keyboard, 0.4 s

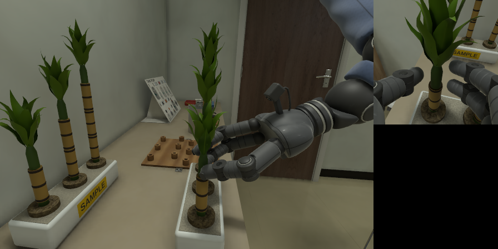R 42 162 305, -91 41 -7, -7 1 100, 34, tips 0 -29 177, 15 28 179, -15 28 178. Base. Camera 344, 0 29 96, 100 -1 0

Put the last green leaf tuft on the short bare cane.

> d50 r11 w4 z9 thumb 0 -7 0 index 0 7 -1 middle 0 8 -1
